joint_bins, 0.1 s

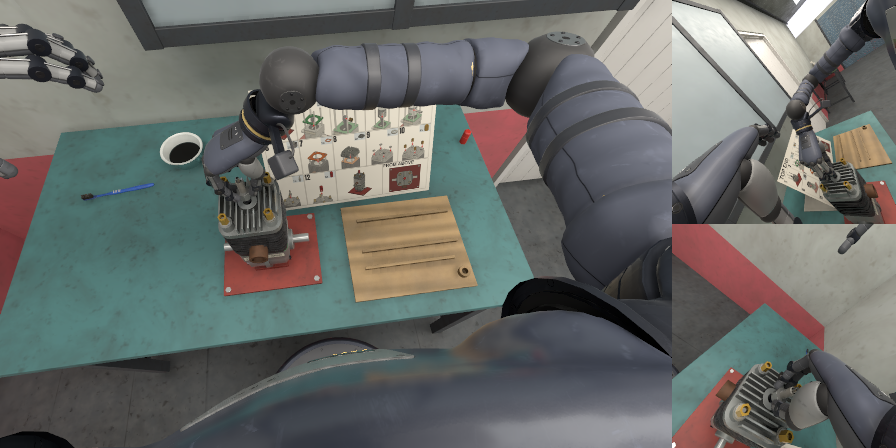R joints 75 27 -85 108 77 -55 -1, 435 54 276, 1 1 -100, 14 99 1, 14, tips 16 32 124, 24 59 125, 6 62 125, -10 43 56, -22 42 51. L joints 43 71 -20 119 124 -65 -35, 420 202 481, 11 -41 -90, -23 87 -43, 96, tips 15 23 117, 21 -116 117, 4 -117 119, -12 -118 115, -28 -114 94. Torso joints 767. Base. Head -16 63. Camera 111 -17 730, 43 -12 -89, -27 -96 0

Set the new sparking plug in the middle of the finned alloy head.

128 128 128 128 127 128 128 1 128 128 128 128 128 128 128 128 128 128 128 128 128 128 128 128 128 128 128 128 128 128 255 128 128 128 128 128 128 128 128 128 128 128 128 128 128 128 128 128 128 128 128 128
